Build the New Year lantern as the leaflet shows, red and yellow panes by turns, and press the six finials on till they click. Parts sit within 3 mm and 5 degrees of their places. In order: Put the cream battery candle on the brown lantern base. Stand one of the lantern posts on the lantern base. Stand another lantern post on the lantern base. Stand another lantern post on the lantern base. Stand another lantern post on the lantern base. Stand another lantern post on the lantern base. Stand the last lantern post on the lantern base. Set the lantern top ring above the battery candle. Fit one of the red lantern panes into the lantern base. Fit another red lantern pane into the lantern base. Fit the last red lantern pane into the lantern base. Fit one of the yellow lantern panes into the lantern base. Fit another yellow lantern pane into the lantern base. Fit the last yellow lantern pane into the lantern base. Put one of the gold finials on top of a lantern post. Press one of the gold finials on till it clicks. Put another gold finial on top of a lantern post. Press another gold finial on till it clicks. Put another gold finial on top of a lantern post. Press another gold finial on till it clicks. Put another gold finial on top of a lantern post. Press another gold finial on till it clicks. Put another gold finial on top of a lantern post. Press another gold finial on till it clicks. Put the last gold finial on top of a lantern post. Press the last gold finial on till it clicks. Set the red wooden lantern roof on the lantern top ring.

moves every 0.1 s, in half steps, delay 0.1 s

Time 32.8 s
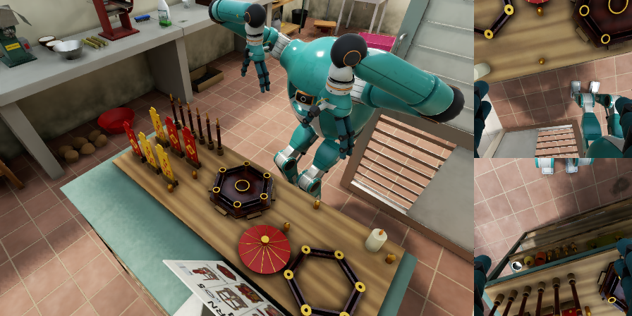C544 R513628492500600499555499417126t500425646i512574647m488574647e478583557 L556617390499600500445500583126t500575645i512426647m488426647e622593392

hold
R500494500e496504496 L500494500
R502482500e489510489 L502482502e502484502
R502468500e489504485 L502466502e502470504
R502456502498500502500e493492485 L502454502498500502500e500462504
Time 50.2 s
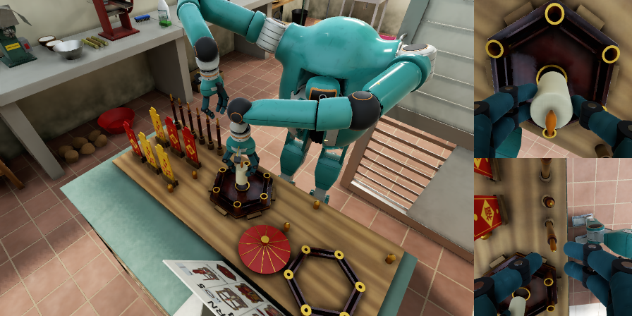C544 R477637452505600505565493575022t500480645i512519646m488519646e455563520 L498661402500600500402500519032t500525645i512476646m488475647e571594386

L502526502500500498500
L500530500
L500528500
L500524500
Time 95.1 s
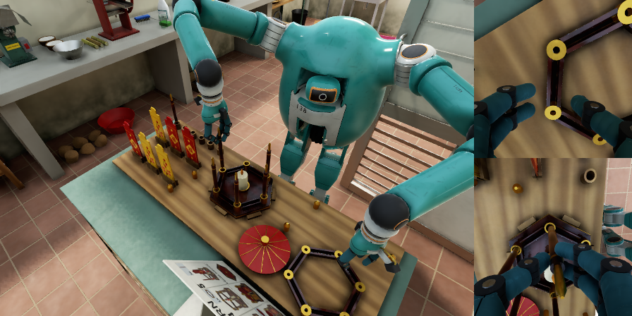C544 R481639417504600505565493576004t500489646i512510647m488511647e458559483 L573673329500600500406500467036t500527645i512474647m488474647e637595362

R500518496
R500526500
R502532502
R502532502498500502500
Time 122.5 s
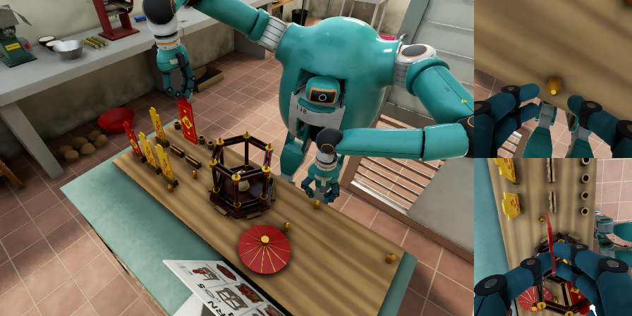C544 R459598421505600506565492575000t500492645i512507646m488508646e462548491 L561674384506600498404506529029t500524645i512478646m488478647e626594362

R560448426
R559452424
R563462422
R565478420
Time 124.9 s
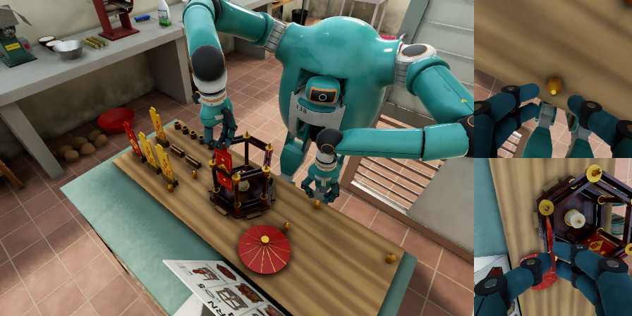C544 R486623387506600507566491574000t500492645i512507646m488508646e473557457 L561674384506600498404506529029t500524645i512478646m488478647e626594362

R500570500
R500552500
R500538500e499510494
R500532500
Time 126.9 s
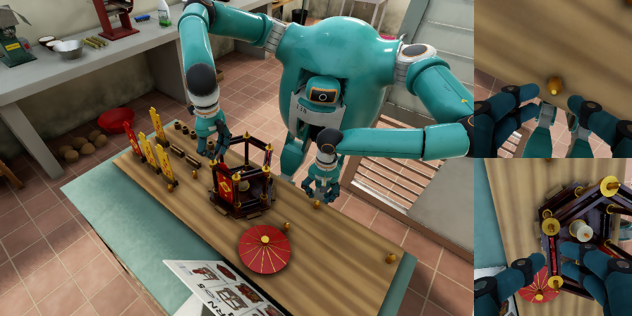C544 R479628391506600506567491574016t500483645i512516647m488516646e469558461 L561674384506600498404506529029t500524645i512478646m488478647e626594362

R411504560
R411504558500498500500
R413504558e477502552
R413502558
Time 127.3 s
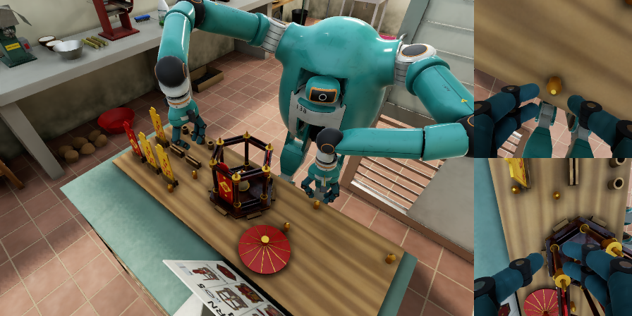C544 R460629404506600506566491575019t500481645i512518647m488518646e460560474 L561674384506600498404506529029t500524645i512478646m488478647e626594362

R413500558500500502500
R411504558
R411504558
R411502558
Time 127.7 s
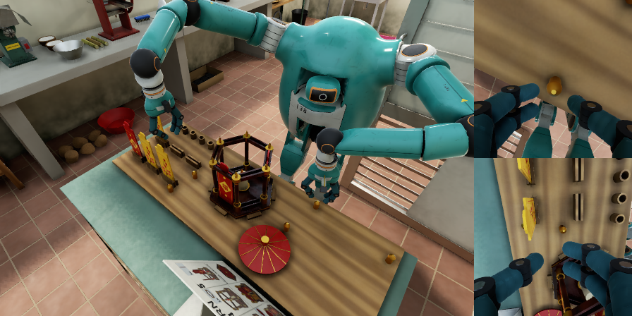C544 R440630417506600506566492575019t500481645i512518647m488518646e456562485 L561674384506600498404506529029t500524645i512478646m488478647e626594362

R411502558
R411502558500498502500
R411502558
R413502558
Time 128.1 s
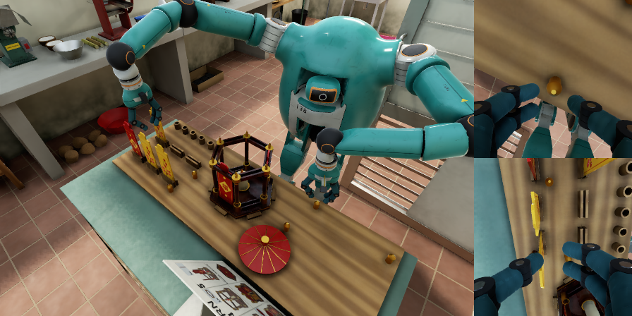C544 R421631429506600506566492575019t500481645i512518647m488518646e454565491 L561674384506600498404506529029t500524645i512478646m488478647e626594362

R413502558e495516494
R417504556e497518484
R424504549
R447510535
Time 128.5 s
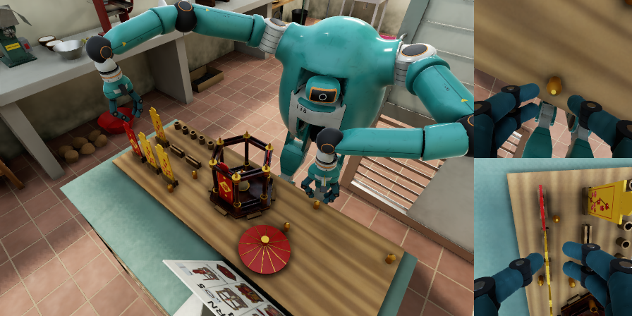C544 R400631443506600505565492575019t500481645i512518647m488518646e452571489 L561674384506600498404506529029t500524645i512478646m488478647e626594362

R468512521
R485510509
hold
hold
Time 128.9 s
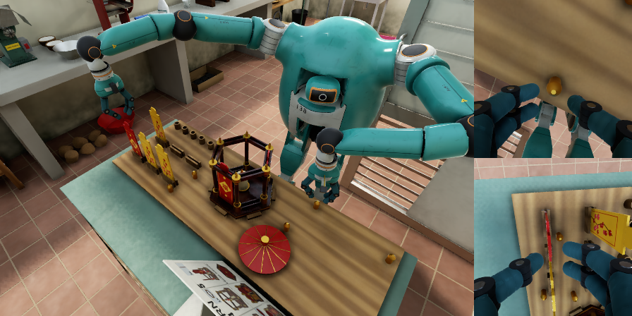C544 R393633448505600505565492575019t500481645i512518647m488518646e452574487 L561674384506600498404506529029t500524645i512478646m488478647e626594362

hold
R500520498
R500540496t500503500i500496500m500496500
R502546498t500504500i500495500
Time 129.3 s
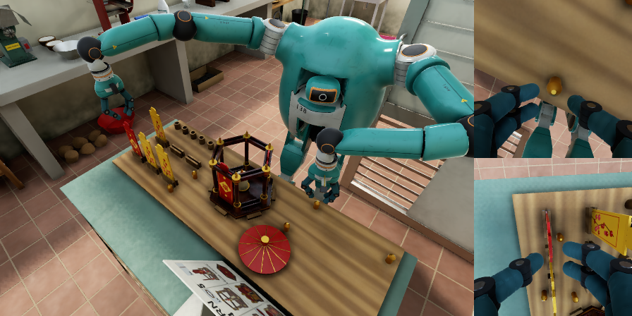C544 R393635447505600505565493575019t500481645i512518647m488518646e452575487 L561674384506600498404506529029t500524645i512478646m488478647e626594362

R500538500i500495500m500496500
R500520500t500504500i500495500m500495500
Rt500504500i500495500m500495500
R500500500t500504500i500495500m500495500
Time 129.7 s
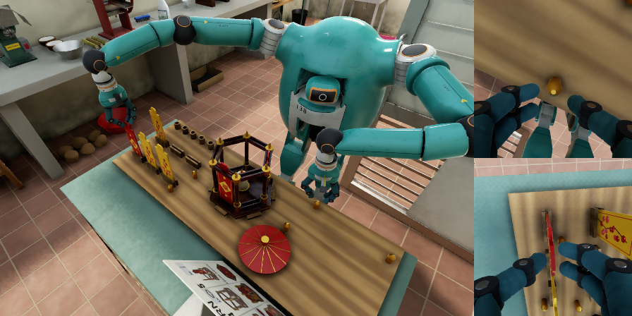C544 R394643447505600505565493575009t500486645i512512647m488512646e451578487 L561674384506600498404506529029t500524645i512478646m488478647e626594362

Rt500504500i500495500m500495500
Rt500504500i500495500m500495500
Rt500502500i500495500m500495500
Rt500505498i500496498m500496498
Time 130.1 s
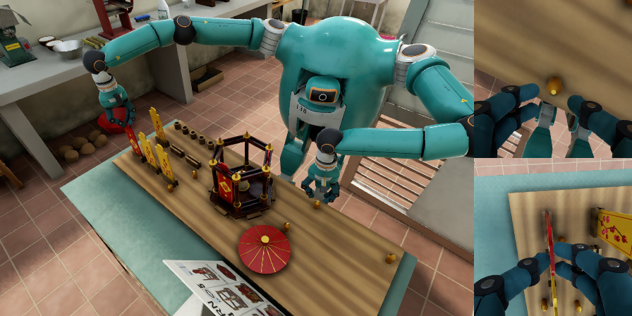C544 R393643447505600505565493575002t500489645i512508647m488508647e451578487 L561674384506600498404506529029t500524645i512478646m488478647e626594362

Rt500511495i500492496m500493496
Rt500516492i500489494m500489494
R500496500
R500478500i500488495m500488495
R500454500t500515493
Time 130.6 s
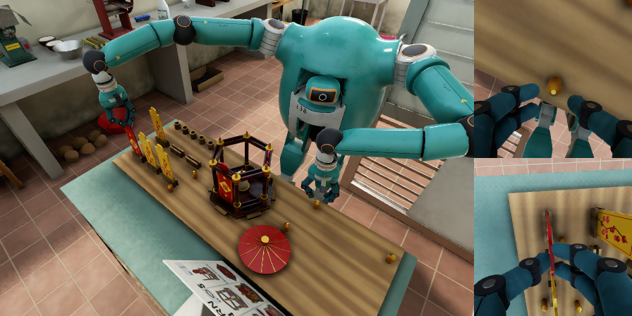C544 R393642447505600505565493575000t500491645i512507646m488507646e451577487 L561674384506600498404506529029t500524645i512478646m488478647e626594362

R504428500
R510416499500498500500
R526442504500490500500
R547482510502482500500
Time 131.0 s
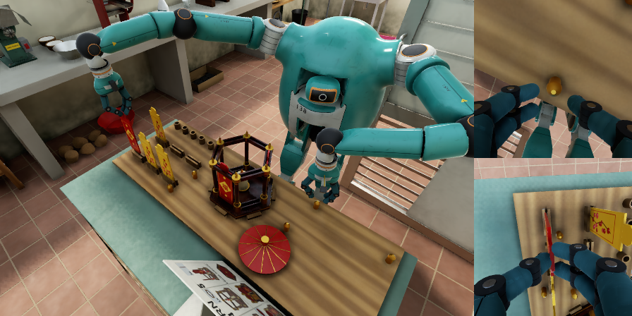C544 R394629447505600505565493576000t500491645i512507647m488507646e452572487 L561674384506600498404506529029t500524645i512478646m488478647e626594362

R561498512500480500500
R579484513500478498500
R594468514500474498500
R602462515500474498500
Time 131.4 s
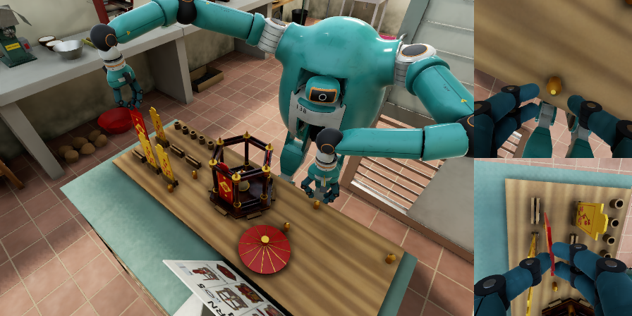C544 R407625449503600506553493584000t500491645i512507647m488507646e453565504 L561674384506600498404506529029t500524645i512478646m488478647e626594362

R602460515500474498500
R600460515500474498500
R600460515500472498500
R601462511502472498500e513488533
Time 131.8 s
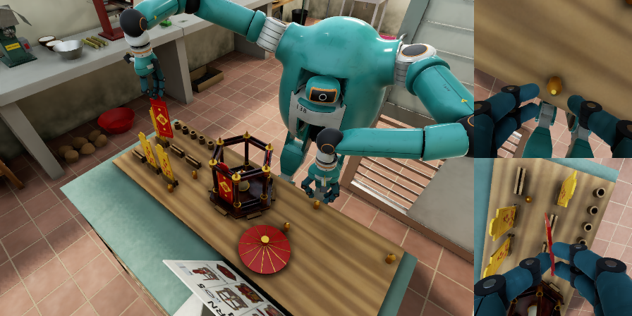C544 R429616453501600506535493593000t500491645i512507647m488507646e455561519 L561674384506600498404506529029t500524645i512478646m488478647e626594362

R601460503502472498500
R597458481502472496500
R591460462502474496500
R585460446500474498500
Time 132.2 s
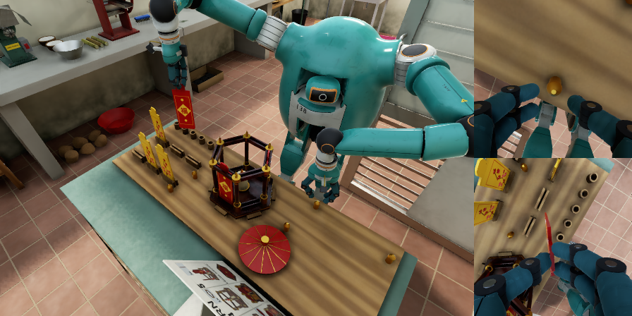C544 R450608453500600507515493599000t500491645i512507647m488507646e457559523 L561674384506600498404506529029t500524645i512478646m488478647e626594362

R581460438500472498500e510458437
R581460436500474498500e512460431
R581460436500474498500e516462428
R581462436500474498500e521462426
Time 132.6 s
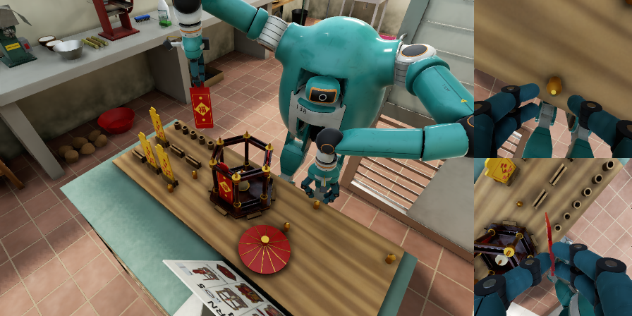C544 R469599441499600507495493600000t500491645i512507647m488507646e459551510 L561674384506600498404506529029t500524645i512478646m488478647e625594362

R579460437500474500500
R575464441500476500500
R568468448500480500500
R549482463500484498500
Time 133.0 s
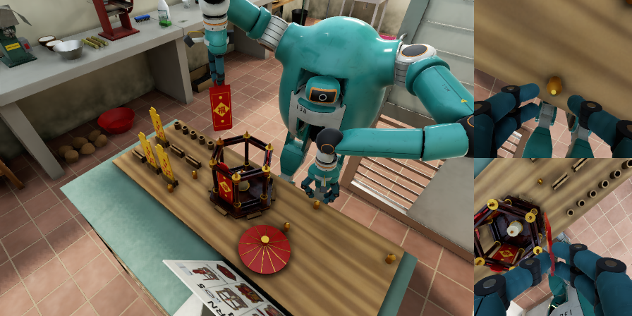C544 R486591428498600508476492597000t500491645i512507647m488507646e464543493 L561674384506600498404506529029t500524645i512478646m488478647e625594362

R528494479498488498500
R511500491
hold
hold
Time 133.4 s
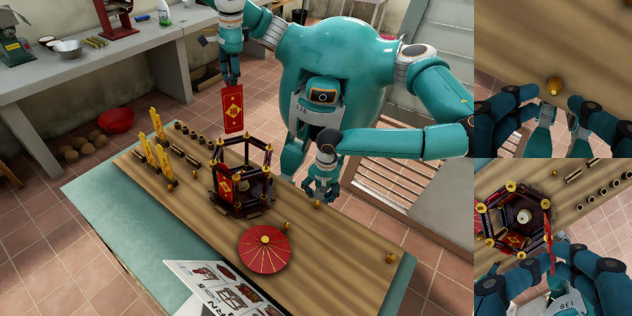C544 R493588422498600507467493594000t500491645i512507647m488507646e467541487 L561674384506600498404506529029t500524645i512478646m488478647e626594362

R498502500
R496512502
R492524505
R494532505e495508507
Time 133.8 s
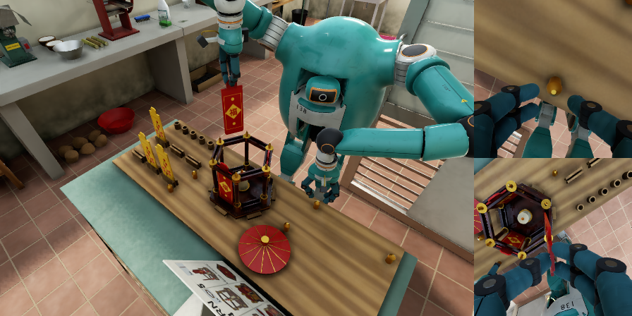C544 R493589422498600507467493594000t500491645i512507647m488507646e467542487 L561674384506600498404506529029t500524645i512478646m488478647e626594362

R498534502e496504504
R500534502
R502536500
R502552498500500502500
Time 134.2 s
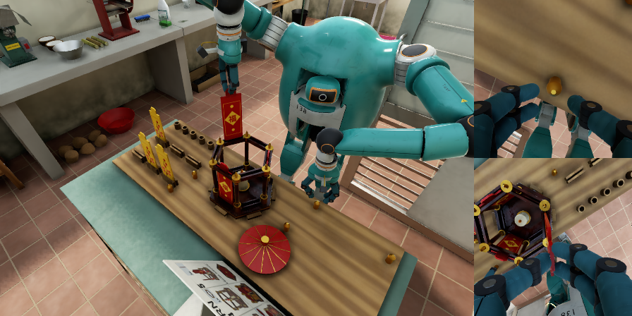C544 R492597423498600507467493594000t500491645i512507647m488507646e465543488 L561674384506600498404506529029t500524645i512478646m488478647e626594362

R502570496502500502500
R504590496502500502500
R504602498e488528481
R502600500e490528481
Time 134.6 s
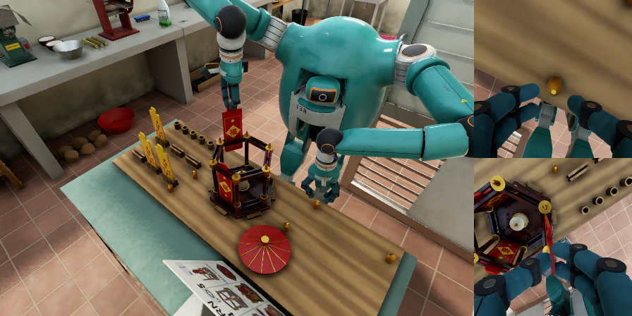C544 R493612422496600508468491594000t500491645i512507647m488507646e463548485 L561674384506600498404506529029t500524645i512478646m488478647e626594362

R500588500e492526481
R500568500e493524485
R500552500
R500538500i500487494
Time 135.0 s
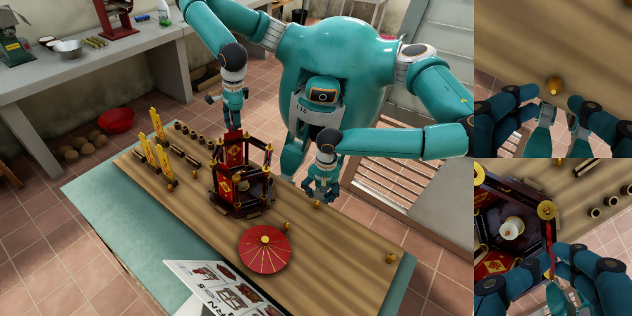C544 R493631422496600508468491594000t500491645i512507647m488507646e461554481 L561674384506600498404506529029t500524645i512478646m488478647e626594362

R500534502
R502518500
R500506500
hold
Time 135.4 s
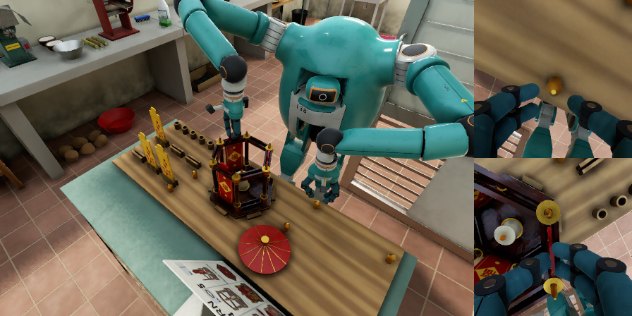C544 R493637422496600508468491594000t500491645i512506647m488507646e460556479 L561674384506600498404506529029t500524645i512478646m488478647e626594362

hold
R500502500t500511495i500490496m500491496
R500500500t500504499i500497499m500497499
Rt500499500i500501500m500501500
R498496500t500498500i500502500m500502500
R498478500t500497500i500503500m500503500
R494456499500502500500t500501500i500499500m500499500
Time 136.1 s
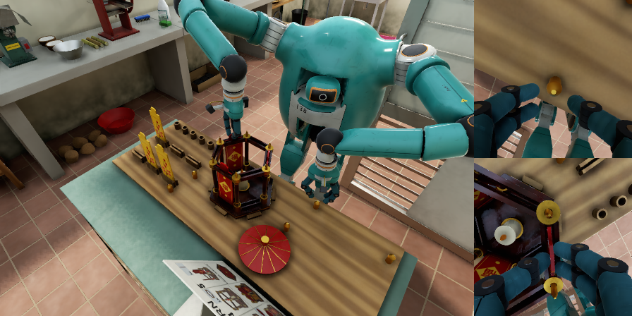C544 R493636422496600508468491594003t500488645i512509647m488509647e460556480 L561674384506600498404506529029t500524645i512478646m488478647e626594362

R476456496500514500500t500496500i500505500m500505500
R453470496500528500500t500493500i500509500m500508500
R429486492500536500500
R413496490500540500500m500506500e492506519
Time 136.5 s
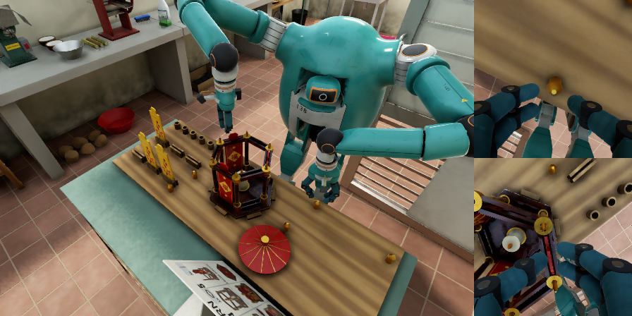C544 R486629421497600508481492598012t500484645i512514647m488514647e460554483 L561674384506600498404506529029t500524645i512478646m488478647e626594362

R413504490500540500500e493508511
R417504491500538500500e493510509
R419506491500538500500
R419506491498538502500
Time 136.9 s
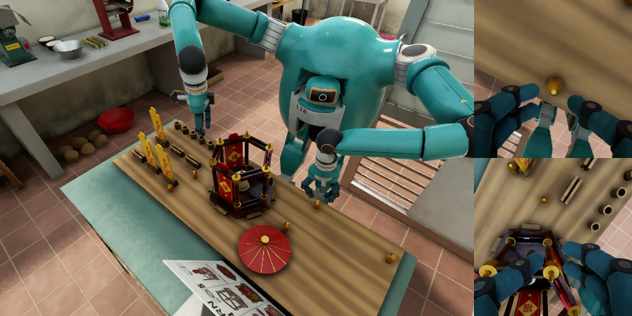C544 R467629419501600509511491599019t500481645i512518647m488518647e458557486 L561674384506600498404506529029t500524645i512478646m488478647e626594362

R419508491500538502500
R419506491500540500500
R421506491498538500500
R421504491498538502500
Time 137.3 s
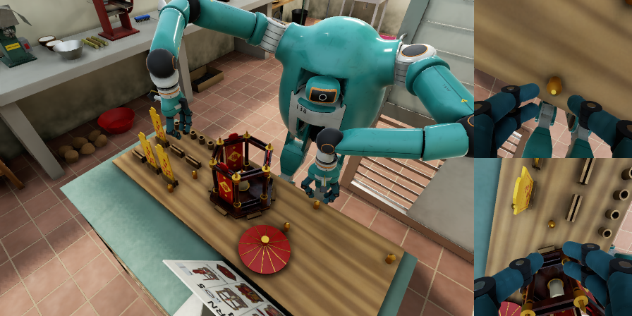C544 R449630417504600508539492592020t500481645i512518647m488518647e457560486 L561674384506600498404506529029t500524645i512478646m488478647e626594362

R421506491500536502500
R425510491500534502500
R449512493500524502500
R474512496498514502500
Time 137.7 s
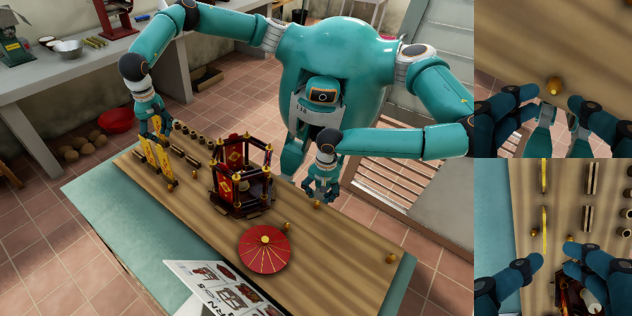C544 R433632415505600506562492578020t500481645i512518647m488518647e456564481 L561674384506600498404506529029t500524645i512478646m488478647e626594362

R492508499498506502500
hold
R500500500500500500500
hold
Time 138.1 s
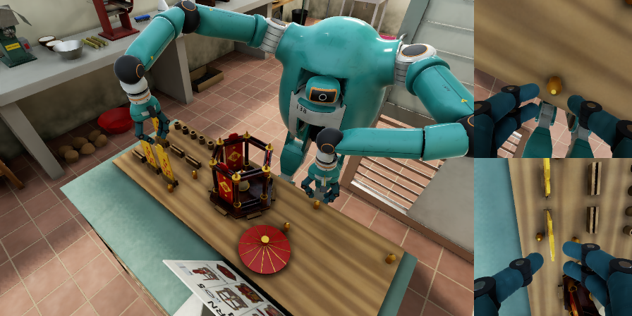C544 R431634414505600506565493576020t500481645i512518647m488518647e456566480 L561674384506600498404506529029t500524645i512478646m488478647e626594362

hold
R502520502
R502540504t500504500i500495499m500496500
R500544504t500505500i500494499m500495500e498510498
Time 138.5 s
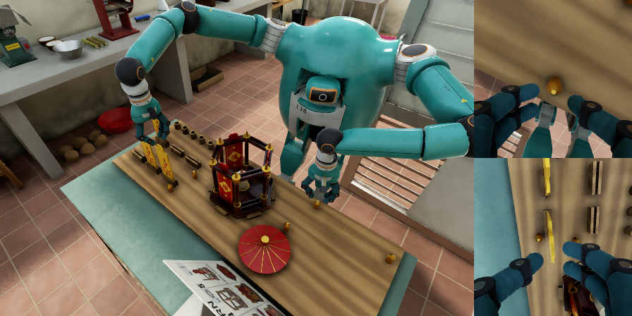C544 R431636414505600506565493576019t500481645i512518647m488518647e456566480 L561674384506600498404506529029t500524645i512478646m488478647e626594362

R500536500t500505500m500495500
R500520500t500505500i500495500m500495500
Rt500505500i500496500m500495500
Rt500505500i500496500m500495500
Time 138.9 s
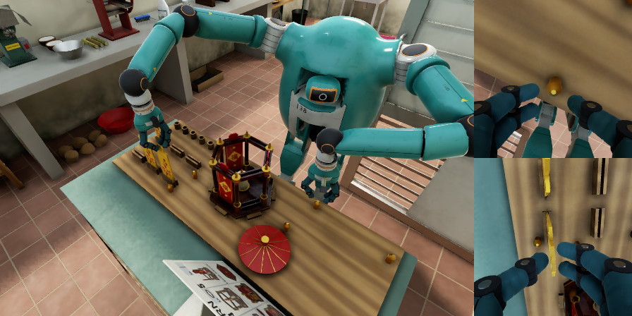C544 R431643415505600506565493575006t500488645i512511647m488512647e456569479 L561674384506600498404506529029t500524645i512478646m488478647e626594362

Rt500505500i500495500m500495500
Rt500505500i500495500m500494500
Rt500501499i500499499m500498499
Rt500507496i500496497m500495497
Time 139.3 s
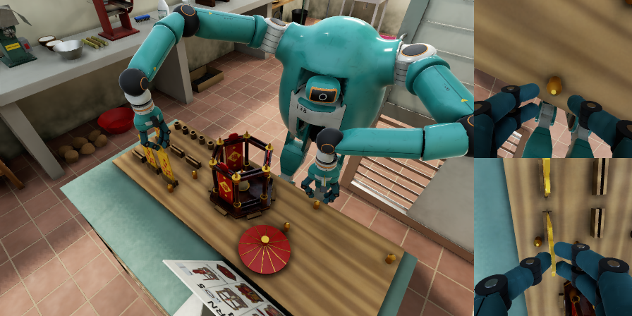C544 R431642415505600505565493576001t500491646i512509647m488509648e456569479 L561674384506600498404506529029t500524645i512478646m488478647e626594362

Rt500513493i500491495m500491495
Rt500516492i500488495m500488495
R500496500
R500476500m500488495
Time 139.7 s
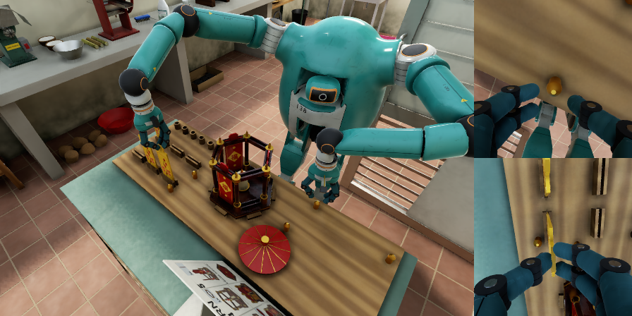C544 R431642415505600506565493576000t500492645i512508646m488508647e456569479 L561674384506600498404506529029t500524645i512478646m488478647e626594362

R502452500
R504424498
R508408495500498500500
R527404488500488500500
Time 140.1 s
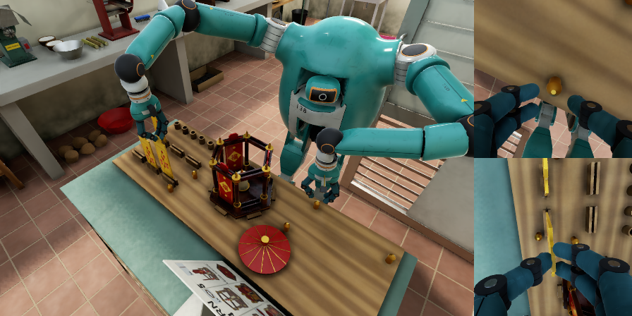C544 R432630414505600505565493576000t500492645i512508646m488508647e456565480 L561674384506600498404506529029t500524645i512478646m488478647e626594362

R548408480502476500500
R564416472502470500500
R569422468500466500500
R571424467500466500500
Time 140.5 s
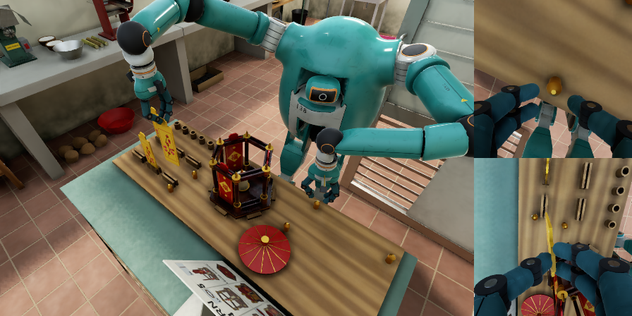C544 R445609409503600506547493588000t500492645i512508646m488508647e462555478 L561674384506600498404506529029t500524645i512478646m488478647e626594362

R572424469502466500500e533462471
R574424469502466498500e539460468
R575426467500466498500e539466466
R583434464500466500500
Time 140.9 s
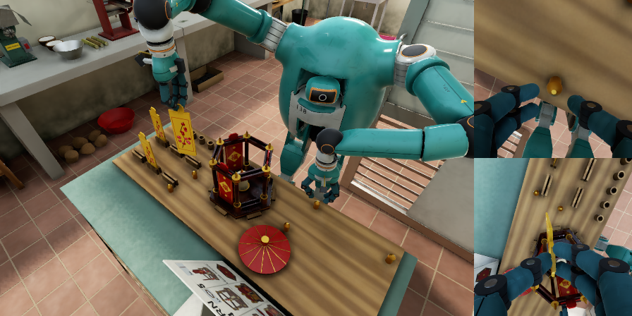C544 R461592402502600507523493597000t500492645i512508646m488508647e469547471 L561674384506600498404506529029t500524645i512478646m488478647e626594362

R589456462500464500500
R595476459500464500500
R599488457500466500500
R600496457500468498500
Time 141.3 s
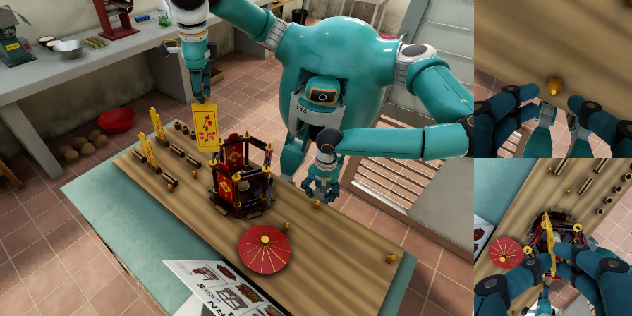C544 R478586395499600507500493600000t500492645i512508646m488508647e476544465 L561674384506600498404506529029t500524645i512478646m488478647e626594362

R600500457500468498500
R595506459500468500500
R587512462500472500500
R562512472500480500500
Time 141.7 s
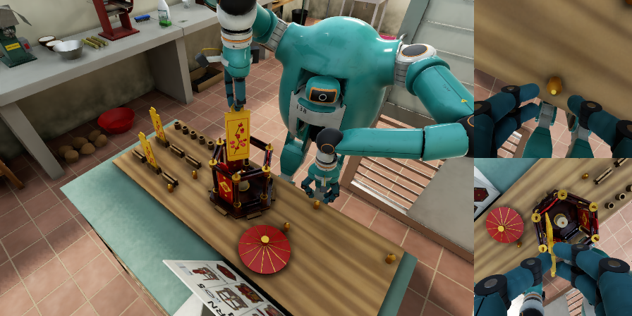C544 R500586386498600508476492597000t500492645i512508646m488508647e486544454 L561674384506600498404506529029t500524645i512478646m488478647e626594362

R535512485500486498500
R512508495
hold
hold
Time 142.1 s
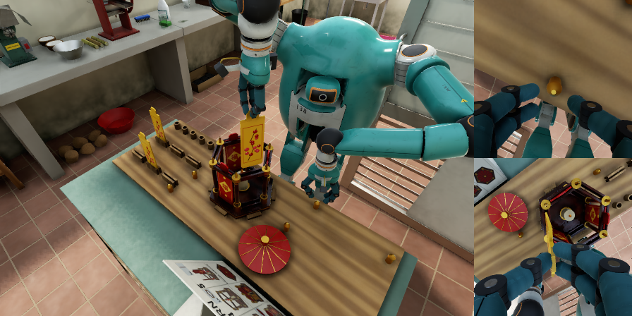C544 R506588383498600507467492594000t500492645i512508646m488508647e490545450 L561674384506600498404506529029t500524645i512478646m488478647e626594362

hold
R500514502500498500500e496498504
R498526504500496500500
R498532502
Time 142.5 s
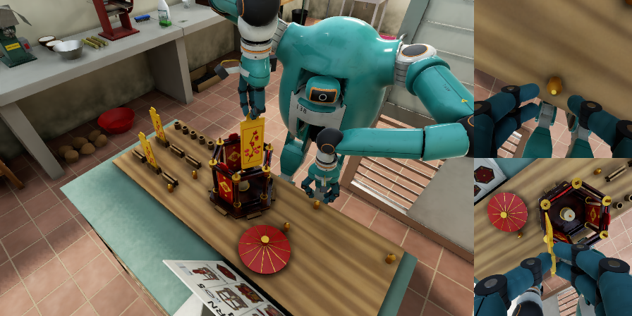C544 R506590383498600507466492594000t500492645i512508646m488508647e490545450 L561674384506600498404506529029t500524645i512478646m488478647e626594362

R498534502
R500534500
R500536500
R502552498
